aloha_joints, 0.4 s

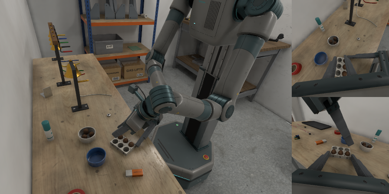R joints 31 -6 -72 73 -30 -49 -112, 640 251 19, 82 39 -42, 43 -90 0, 89. L joints 25 15 1 93 42 -93 136, 686 250 76, 37 -45 -81, -77 -63 0, 30. Torso joints 853. Camera 851 703 584, -42 -70 -57, -88 46 9
[0.439, 0.266, 0.021, 1.619, 0.732, -1.626, 2.379, 0.24, 0.542, -0.108, -1.264, 1.282, -0.516, -0.857, -1.958, 0.70, 0.853]

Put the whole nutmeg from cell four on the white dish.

[0.337, 0.307, 0.080, 1.687, 0.763, -1.625, 2.359, 0.24, 0.543, -0.108, -1.264, 1.278, -0.510, -0.856, -1.960, 0.62, 0.852]
